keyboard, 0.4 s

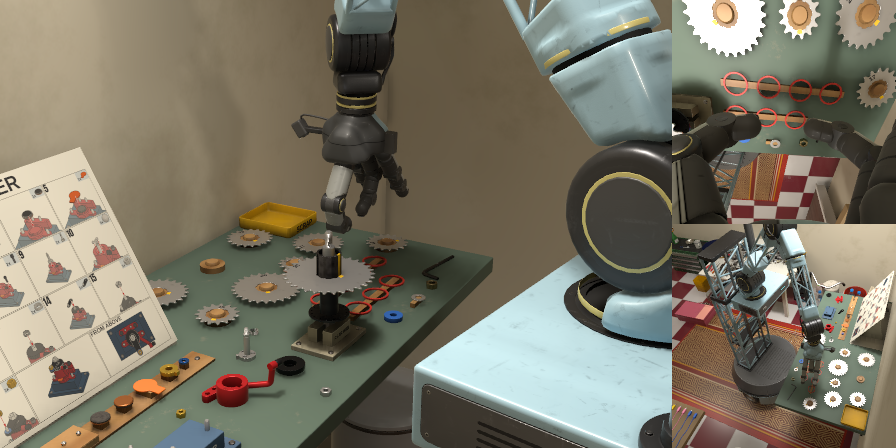R 26 503 1312, -2 100 5, 44 -4 90, 43, tips 0 -36 159, 30 124 157, 0 31 160, -30 124 157. Camera 618, 0 36 93, 100 0 0

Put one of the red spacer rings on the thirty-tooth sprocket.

> d5 f34 w23 k1 e32 l1 x3 ring 0 -1 0
